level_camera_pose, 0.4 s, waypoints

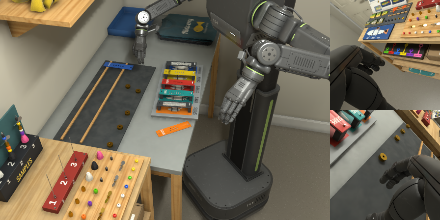R -135 1050 1555, 1 100 -2, -19 -2 -98, 49, tips 13 9 105, 20 69 105, 5 70 106, -8 34 56, -18 33 50. L 192 757 830, 0 100 0, 77 0 64, 81, tips 13 10 103, 18 -89 104, 3 -90 105, -11 -90 102, -24 -88 86. Base. Camera 1963, -1 67 74, 100 2 0
R466763639501600498481498402049t500500500i500500500m500500500r500500500l500500500 L548689458500600500577500564081t500500500i500500500m500500500r500500500l500500500 B500500500

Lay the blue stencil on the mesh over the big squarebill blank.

R436766650500600498476498403049
